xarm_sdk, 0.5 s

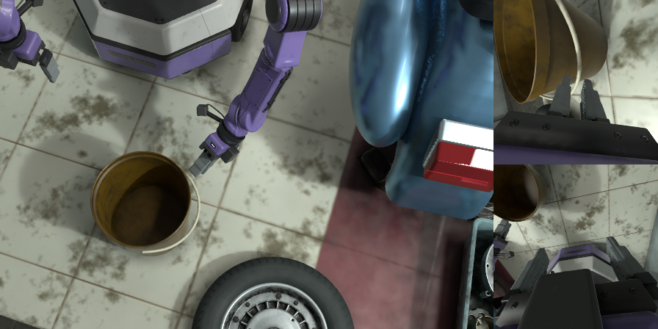R 521 -49 530, 0 0 -100, 0 -100 0, 94. L 515 292 179, 59 -41 -70, -62 32 -71, 20. Camera 966 535 1693, -31 -8 -95, -31 95 2
right.set_servo_cartesian([521.4, -48.8, 529.5, -180.0, 0.0, -0.1])
right.set_gripper_position(850)
left.set_servo_cartesian([514.9, 292.0, 179.0, -134.3, -4.0, -121.0])
left.set_gripper_position(180)

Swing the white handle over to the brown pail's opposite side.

right.set_servo_cartesian([521.0, -48.8, 529.5, -180.0, 0.0, -0.1])
left.set_servo_cartesian([532.0, 280.6, 148.9, -134.3, -4.0, -121.1])
